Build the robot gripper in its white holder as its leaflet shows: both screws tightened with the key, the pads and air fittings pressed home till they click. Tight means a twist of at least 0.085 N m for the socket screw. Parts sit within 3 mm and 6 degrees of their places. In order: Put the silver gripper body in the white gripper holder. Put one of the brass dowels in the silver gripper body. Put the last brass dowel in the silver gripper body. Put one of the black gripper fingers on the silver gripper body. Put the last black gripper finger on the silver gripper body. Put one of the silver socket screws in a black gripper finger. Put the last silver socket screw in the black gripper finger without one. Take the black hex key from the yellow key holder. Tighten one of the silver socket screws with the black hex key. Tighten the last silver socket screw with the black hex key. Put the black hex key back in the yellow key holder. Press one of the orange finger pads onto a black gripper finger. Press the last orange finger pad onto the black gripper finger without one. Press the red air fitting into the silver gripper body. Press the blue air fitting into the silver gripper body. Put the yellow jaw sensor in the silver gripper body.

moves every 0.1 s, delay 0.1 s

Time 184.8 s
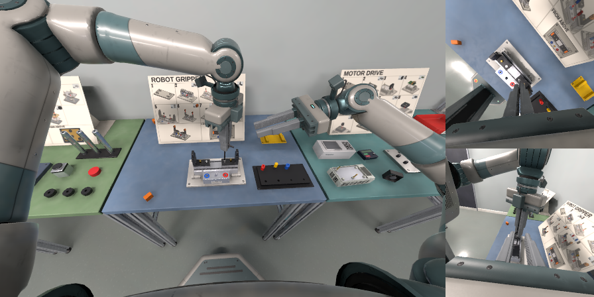C548 R524577336406534494493500600027e648581288 L500596335501600499559500581004e416515326

L498500498499569499500e498519506
L498500498499569500500
L498500498500569500500
L498500498500569500500e501519506
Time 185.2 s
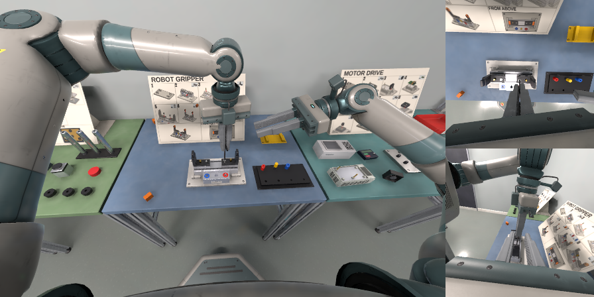C548 R524577336406534494493500600027e648581288 L500596334500600498599500514004e416522328

L498500499500569500500
L498500499499567500500e501517505
L498500499500560500500
L498500499500549500500
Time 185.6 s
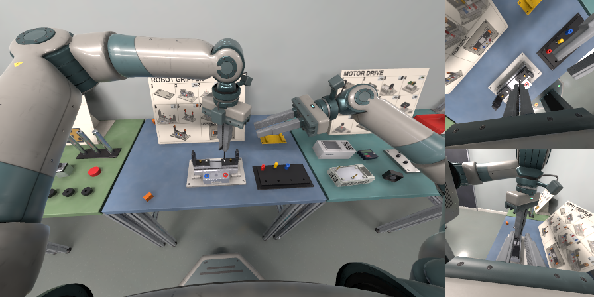C548 R524577336406534494493500600027e648581288 L500596334499600499579500439004e416528330

L499500499500531500500
hold
L499500499
L499500499500501500500
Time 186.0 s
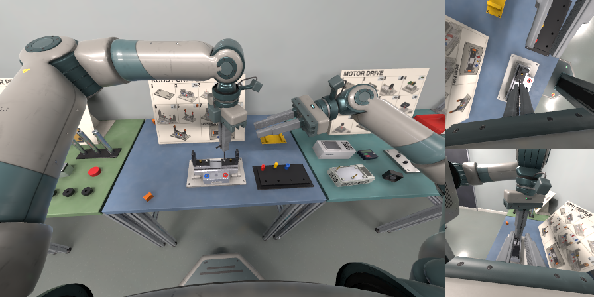C548 R524577336406534494493500600027e648581288 L500596335498600499553500415004e416531331

hold
hold
hold
L499496499500494500500e502495499
L499493499500486500500e501491498
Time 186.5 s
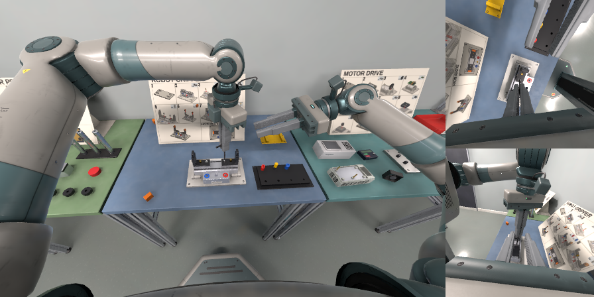C548 R524577336406534494493500600027e648581288 L500596335498600499552500414004e416531331

L499492499500475500500e500488497
L499493498500466500500
L499497498500453500500
L500498498500443500500e500488497
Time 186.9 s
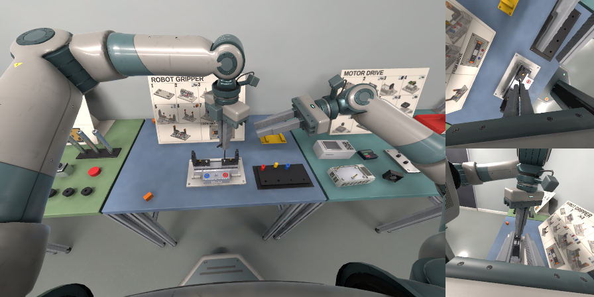C548 R524577336406534494493500600027e648581288 L500594335498600499570500429004e416527330

L500499499500436500500
L500499498500434500500e500483495
L500499498500433500500
L500499499500433500500
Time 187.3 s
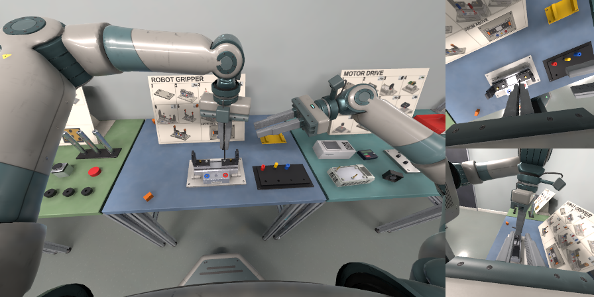C548 R524577336406534494493500600027e648581288 L500594334500600498600500491004e416523328

L500499500500432500500e501483494
L500499500500432500500
L500499500500432500500e504480493
L500499499500433500500
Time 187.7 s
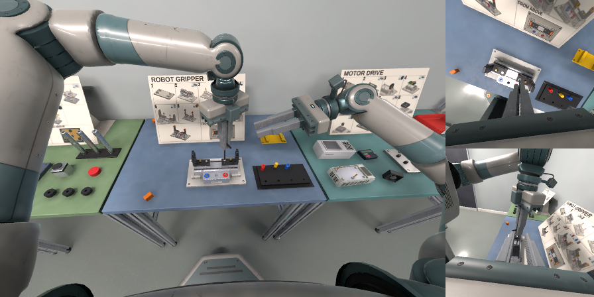C548 R524577336406534494493500600027e648581288 L500594335501600498576500565004e416517326

L500499499500433500500e505479492
L499499500500432500500
L499499500500432500500e507477491
L499499500500432500500
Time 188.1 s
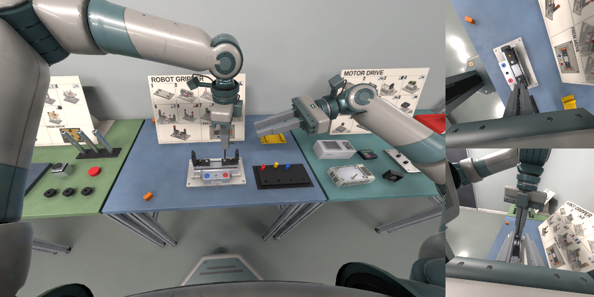C548 R524577336406534494493500600027e648581288 L501594335502600499507500600004e417509323

L499499500500433500500e510476490
L498499499500433500500
L498499500500433500500e513475487
L498499499500432500500
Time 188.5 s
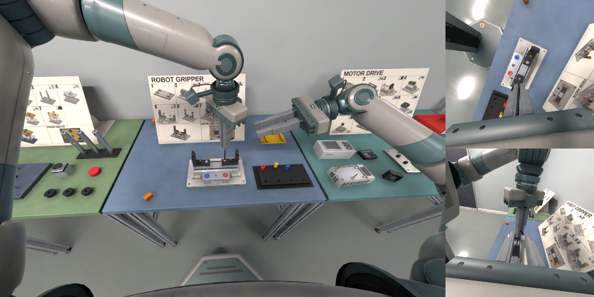C548 R524577336406534494493500600027e648581288 L501594335502600501434500575004e419501320

L498499500500432500500e517474486
L498499499500432500500
L498499499500433500500e520474485
L498500498500433500500
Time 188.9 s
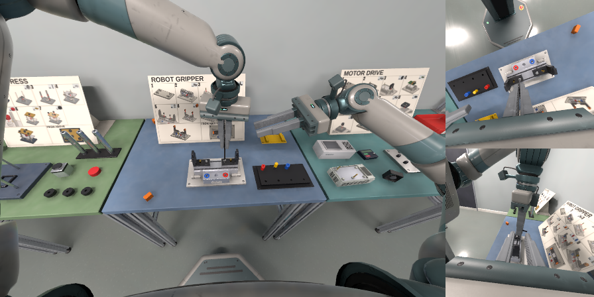C548 R524577336406534494493500600027e648581288 L500594335500600502400500505004e424492315

L498499499500433500500e523475482
L498499499500434500500
L498499499501441500500
L499499499501452500500
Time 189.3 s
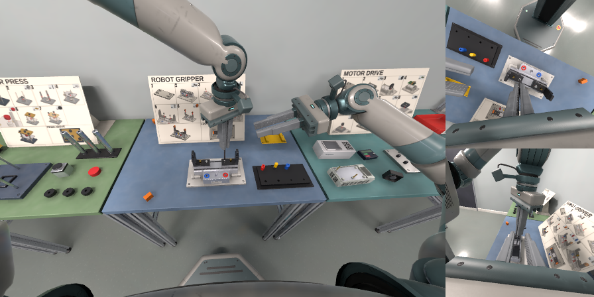C548 R524577336406534494493500600027e648581288 L500594335499600501426500433004e432483309

L499500498501469500500
L498501499
L499503499
L499505499
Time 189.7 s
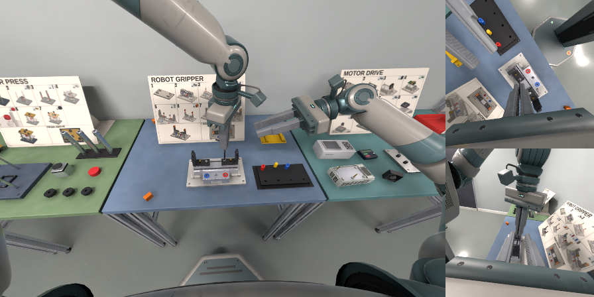C548 R524577336406534494493500600027e648581289 L500594335498600501462500408004e437479305

hold
L499502499
hold
hold
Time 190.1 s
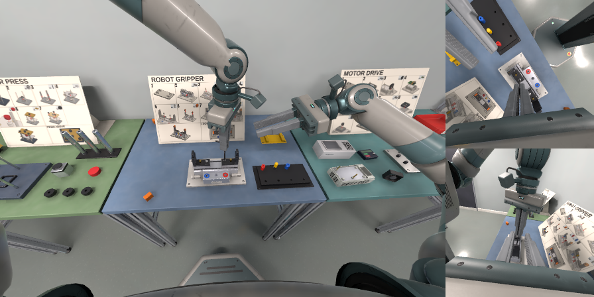C548 R524577336406534494493500600027e648581289 L500596335498600501462500407004e437479306

L499500499500514500500e497505505
L499500499500528500500
L499500500500547500500
L500500500500558500500e477525520
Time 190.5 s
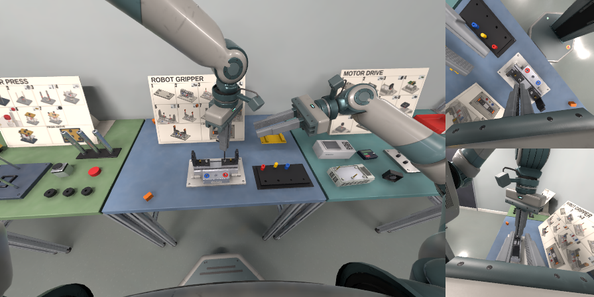C548 R524577336406534494493500600027e648581289 L500596335498600501445500416004e436480306

L500500500499565499500e476529522
L500500500499568499500
L500500499499569499500e478530520
L500500499500569499500
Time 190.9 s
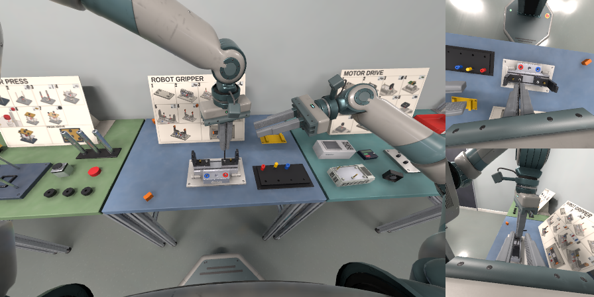C548 R524577336406534494493500600027e648581288 L500596335499600502403500476004e428488312

L501500498500569499500
L501500498500569500500e485531517
L500500498500569500500
L500500498500569500500e489528514
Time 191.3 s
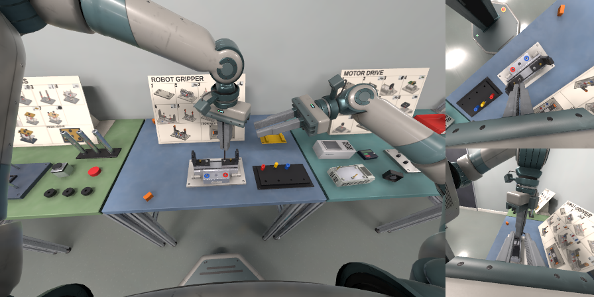C548 R524577336406534494493500600027e648581288 L500596335501600502416500554004e422498318

L500500498500569500500
L500500497500569500500e492526512
L499500497499569500500
L499500497499569499500e494525510
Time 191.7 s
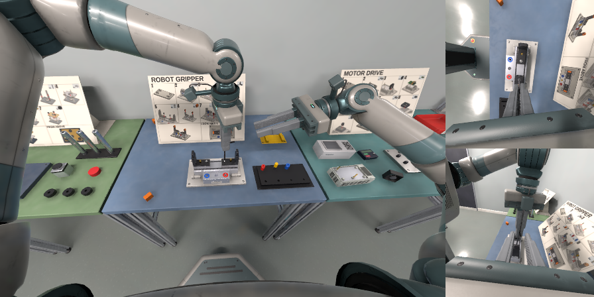C548 R524577336406534494493500600027e648581288 L501596335501600500481500598004e418506322

L499500498499569499500
L499500498500569499500
L498500498500569500500e498523509
L498500498500568500500
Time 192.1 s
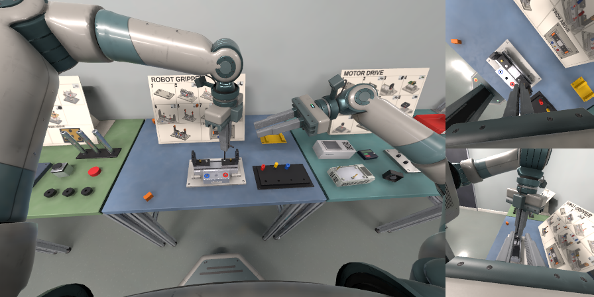C548 R524577336406534494493500600027e648581288 L500596335501600499558501581004e416515325

L498500498500568500500e500520507
L498500498500569500500
L498500498500569499500e500517505
L498500499499569499500
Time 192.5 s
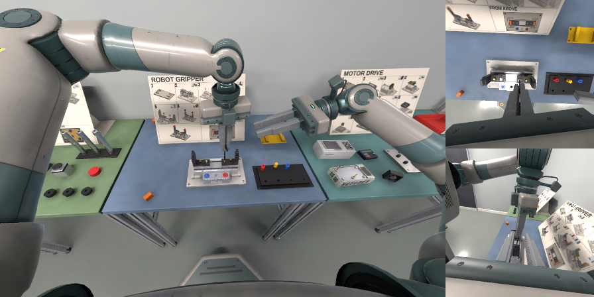C548 R524577336406534494493500600027e648581288 L500596334499600499599501515004e416521328

L498500499499569500500
L498500499500567500500e502518505
L498500499500560500500
L498500499500549500500
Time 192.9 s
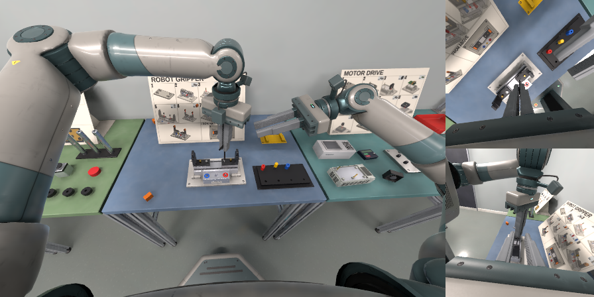C548 R524577336406534494493500600027e648581288 L500596334499600499580500439004e416527329

L499500499500531500500
L499500499500516500500
hold
hold
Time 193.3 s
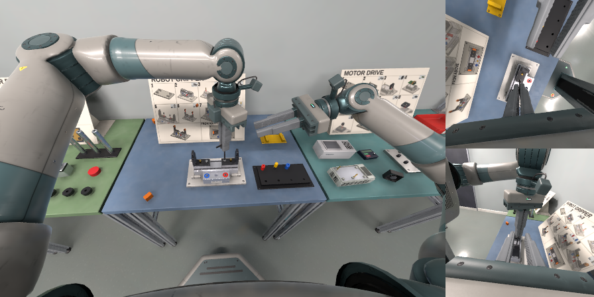C548 R524576336406534494493500600027e648581288 L500596335498600499553500415004e416530330

hold
L499496499500494500500
L499493499500486500500e501491498
L499491499500476500500
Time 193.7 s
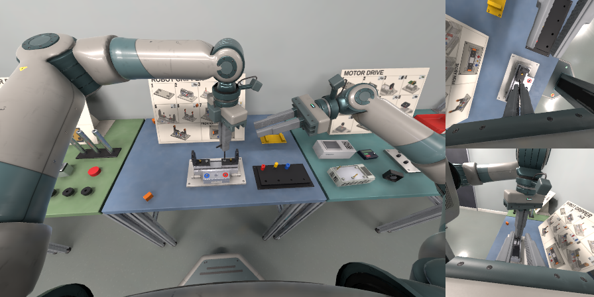C548 R524576336406534494493500600027e648581288 L500596335498600499555500417004e416530330

L499493498500466500500
L500496498500453500500
L500499498500443500500e501488497
L500499499500436500500
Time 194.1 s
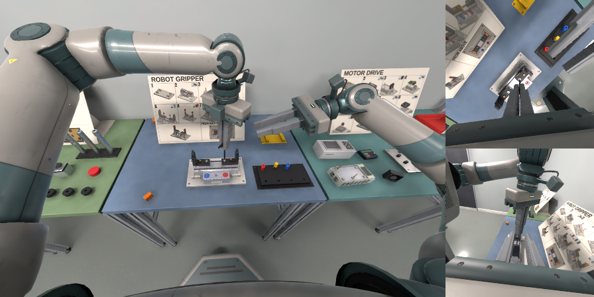C548 R524576336406534494493500600027e648581288 L500594335499600498585500447004e416526329

L500499498500434500500e500482495
L500499499500433500500
L500499499500432500500
L500499499500432500500e502482494
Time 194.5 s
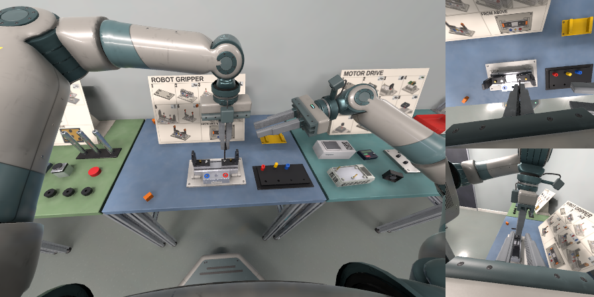C548 R524577336406534494493500600027e648581288 L500594334500600498598500521004e416521328

L500499499500432500500
L500499500500433500500e504478492
L500499500500433500500
L500499500500433500500
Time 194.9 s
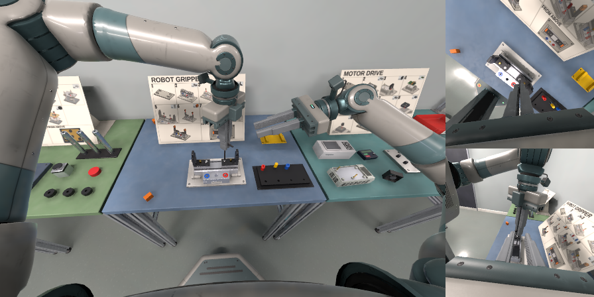C548 R524577336406534494493500600027e648581288 L501594335502600498553500585004e416514325

L499499500500432500500e506479491
L499500499500432500500
L499499500500432500500e509475489
L499499499500433500500
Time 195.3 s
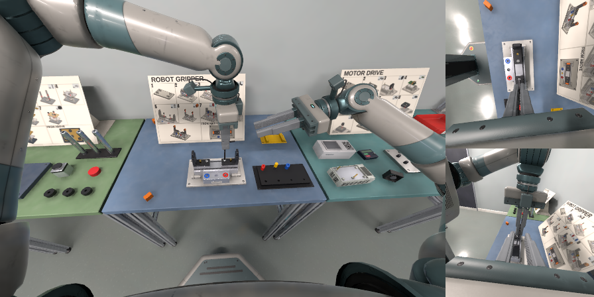C548 R524577336406534494493500600027e648581288 L501594335502600500477500597004e418506322

L498498500500433500500
L498499499500433500500e513476488
L498499500500432500500
L498499499500432500500e518473485
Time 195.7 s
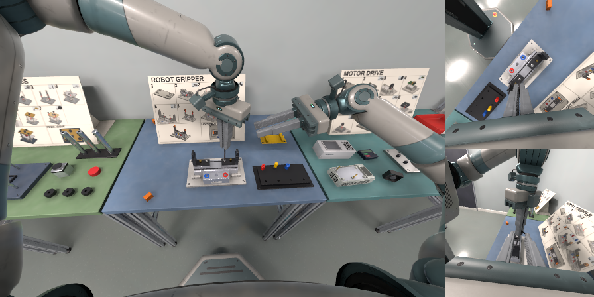C548 R524577336406534494493500600027e648581288 L500594335501600501415500552004e421498318

L498499499500432500500
L498499499500433500500e521473483
L498499499500433500500
L498499499500432500500
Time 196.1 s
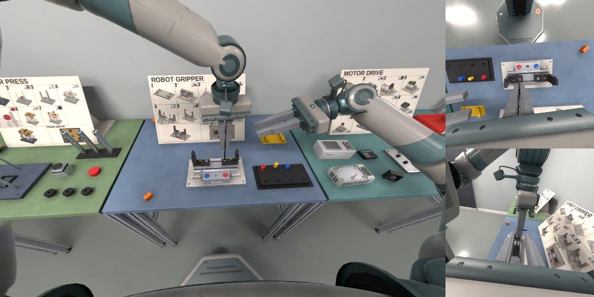C548 R524577336406534494493500600027e648581288 L500594335500600501403500475004e427489313

L498499499500434500500
L498499498500441500500e516487489
L499499499501452500500
L499500499501470500500
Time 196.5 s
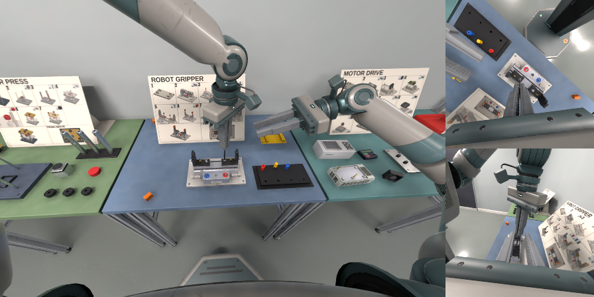C548 R524577336406534494493500600027e648581289 L500594335499600501445500416004e434481307

L499502499500485500500
L499503498
L499505498
hold
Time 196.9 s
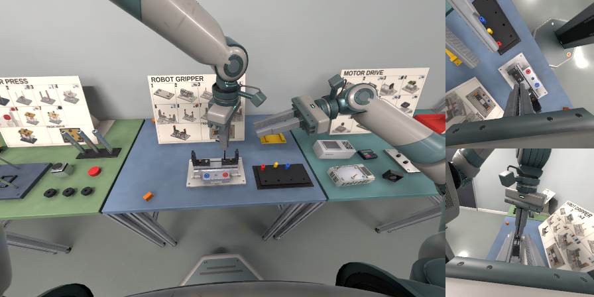C548 R524577336406534494493500600027e648581289 L500595335498600500463500407004e436479306

L499502499
hold
hold
L499500499500513500500
L499500499500527500500
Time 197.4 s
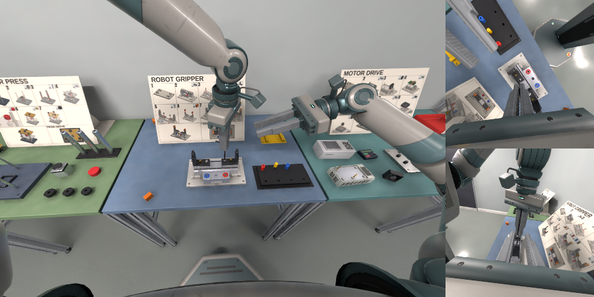C548 R524576336406534494493500600027e648581289 L500596335498600500462500407004e437480306

L500500500500545500500
L500500500500556499500
L500500500500563499500e476528521
L500500499500566499500
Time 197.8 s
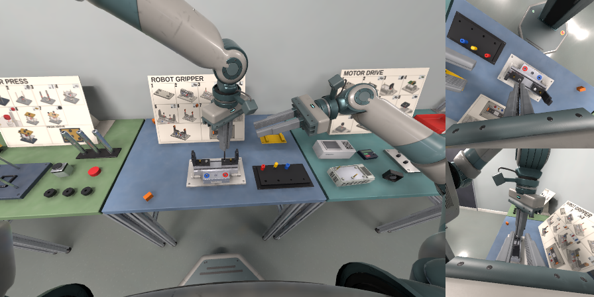C548 R524577336406534494493500600027e648581289 L500596335498600501422500438004e432485310

L500500499500567499500e480528518
L500500499500567499500
L500500499499566500500e484529517
L500500498500566500500
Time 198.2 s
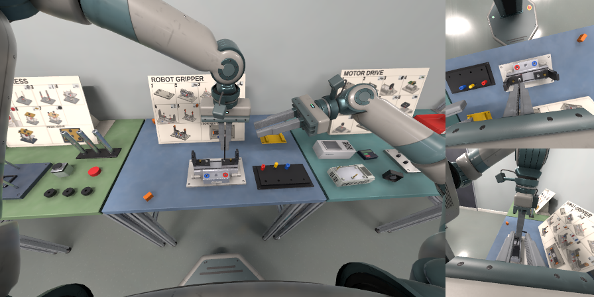C548 R524577336406534494493500600027e648581288 L500596335500600502401500511004e424493316

L500500498500566500500e488528514
L500500498500567499500
L500500498499567500500e490528513
L500500498499566500500
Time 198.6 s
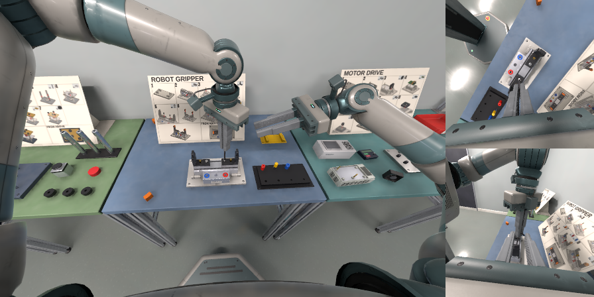C548 R524576336406534494493500600027e648581288 L500596335501600501437500577004e420502320

L499500498500566500500e494524511
L499500498500566499500
L499500498500566499500e495522508
L499500498500566499500
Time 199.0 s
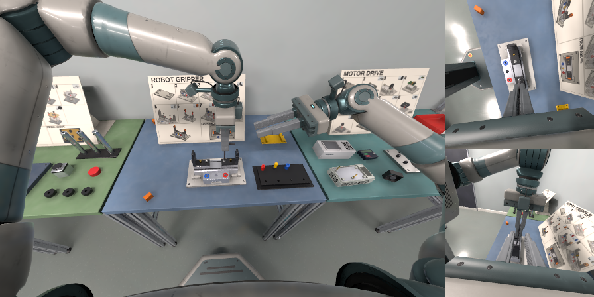C548 R524577336406534494493500600027e648581288 L500596335501600500509500600004e417511324

L499500498500566500500
L499500498500566500500e499521508
L498500498500566500500
L498500498500566499500e499518506
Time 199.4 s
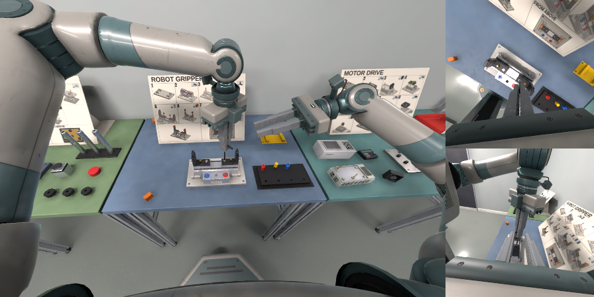C548 R524577336406534494493500600027e648581288 L500596335500600498576501565004e416518327

L498500498500566499500
L498500499500565500500
L498500499500558500500e502516505
L499500499500548500500
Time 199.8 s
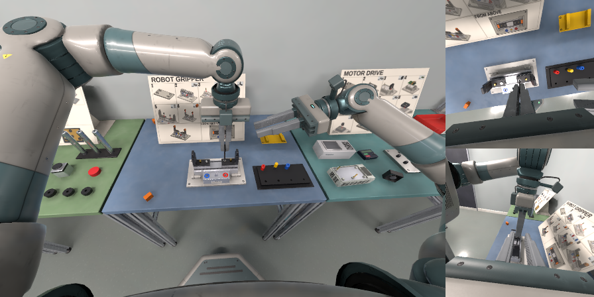C548 R524577336406534494493500600027e648581288 L500596334499600498600500494004e416524329

L499500499500531500500
hold
hold
hold
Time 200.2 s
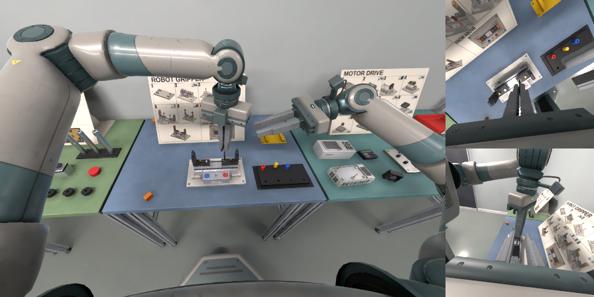C548 R524577336406534494493500600027e648581288 L500596335498600499592501461005e416527329

hold
L499500498500491499500
L500500498500482499500
L499499498500482499500
L499498499
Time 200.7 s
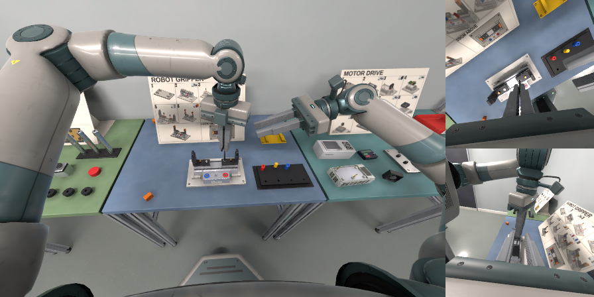C548 R524577336406534494493500600027e648581288 L500596334499600499595500468005e416526329

L499494499e501493498
L499490499e502493498
hold
L499494498
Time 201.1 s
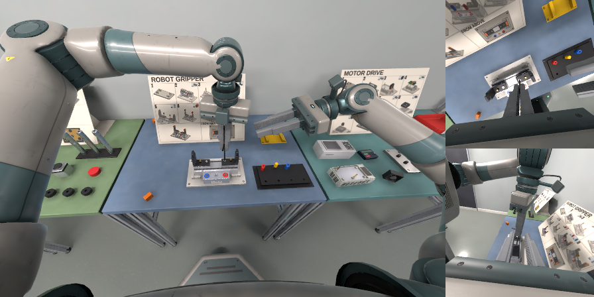C548 R524577336406534494493500600027e648581288 L500595334500600498597500477004e416524329

hold
hold
L499499499
hold
L501494499500499500500
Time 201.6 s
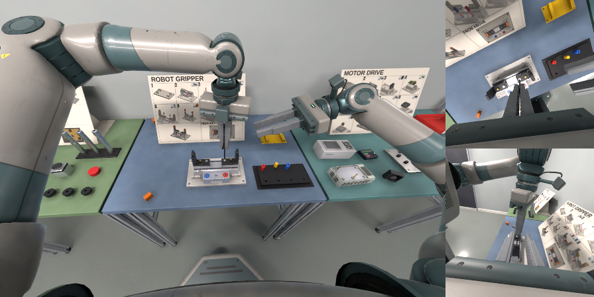C548 R524576336406534494493500600027e648581288 L500593334500600498597500477004e416524328

L503486499500498500500
L509475500500494500500
L517465500500489500500
L523461500500485500500
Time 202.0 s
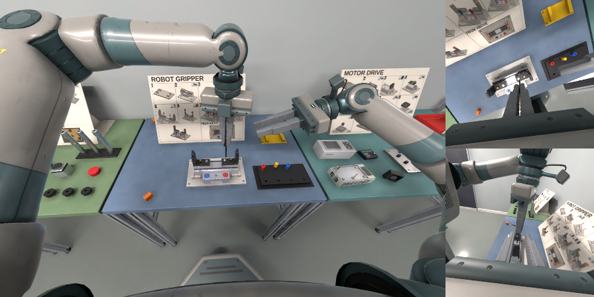C548 R524576336406534494493500600027e648581288 L502588334500600498598500481004e417522328

L524464500500483500500e526474495
L521471499500484500500
L515479499500487500500
L509486499501491500500
